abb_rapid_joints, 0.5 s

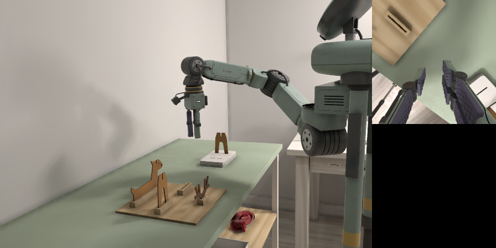R joints 45 114 -72 102 -62 102 7, 663 92 189, 0 0 -100, 83 -56 0, 28. Torso joints 572. Base. Camera -103 1152 452, 60 -78 -17, -80 -60 -4
MoveAbsJ [45.0,114.1,-71.7,101.7,-62.3,101.6,7.2], vmax, fine, tool0;
g_MoveTo 28.0;
Set_torso [571.5];
Set_base [0.0,0.0,0.0];

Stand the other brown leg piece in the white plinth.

MoveAbsJ [27.8,115.7,-73.6,99.1,-61.7,100.4,4.0], vmax, fine, tool0;
Set_base [0.0,0.1,0.0];
